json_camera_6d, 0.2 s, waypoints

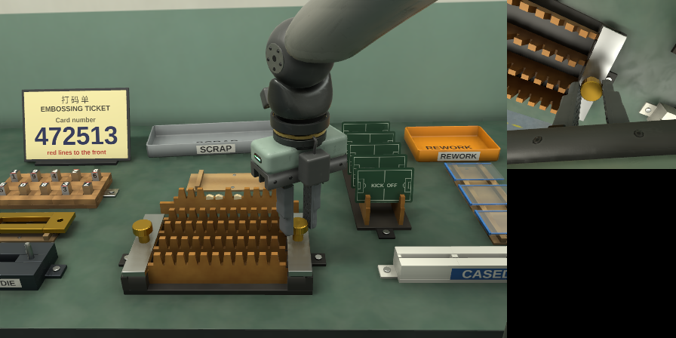R 59 68 666, 3 88 47, 90 -23 38, 24. Camera 1239, -3 -88 -47
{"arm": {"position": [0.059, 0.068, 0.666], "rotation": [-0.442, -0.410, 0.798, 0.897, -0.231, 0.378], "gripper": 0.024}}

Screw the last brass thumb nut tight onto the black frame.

{"arm": {"position": [0.059, 0.068, 0.667], "rotation": [0.057, -0.471, 0.880, 0.998, -0.001, -0.065], "gripper": 0.000}}
